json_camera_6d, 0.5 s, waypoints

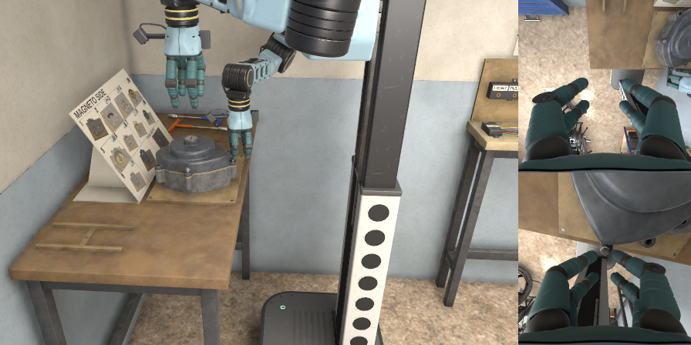R -54 -58 1300, 0 88 48, -17 -47 87, 18, tips 18 -17 131, 19 17 131, -19 17 131, -19 -17 131. L -139 -151 886, 0 88 48, 6 -48 87, 44, tips 19 31 131, 19 -30 131, -19 -31 131, -19 30 131. Base. Camera 1520, 0 -88 -47
{"right": {"position": [-0.054, -0.058, 1.300], "rotation": [-0.985, 0.084, -0.149, -0.172, -0.470, 0.866], "gripper": 0.018, "thumb": [0.018, -0.017, 0.131], "index": [0.019, 0.017, 0.131], "middle": [-0.019, 0.017, 0.131], "ring": [-0.019, -0.017, 0.131]}, "left": {"position": [-0.139, -0.151, 0.886], "rotation": [-0.998, -0.029, 0.050, 0.058, -0.481, 0.875], "gripper": 0.044, "thumb": [0.019, 0.031, 0.131], "index": [0.019, -0.030, 0.131], "middle": [-0.019, -0.031, 0.131], "ring": [-0.019, 0.030, 0.131]}, "base": [0.000, 0.000, 0.000]}

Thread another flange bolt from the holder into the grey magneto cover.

{"right": {"position": [-0.054, -0.050, 1.304], "rotation": [-0.985, 0.085, -0.150, -0.172, -0.469, 0.866], "gripper": 0.018, "thumb": [0.018, -0.017, 0.131], "index": [0.019, 0.017, 0.131], "middle": [-0.019, 0.017, 0.131], "ring": [-0.019, -0.016, 0.131]}, "left": {"position": [-0.139, -0.151, 0.886], "rotation": [-0.998, -0.029, 0.050, 0.058, -0.480, 0.875], "gripper": 0.045, "thumb": [0.019, 0.031, 0.131], "index": [0.019, -0.030, 0.131], "middle": [-0.019, -0.031, 0.131], "ring": [-0.019, 0.030, 0.131]}, "base": [0.000, 0.000, 0.000]}
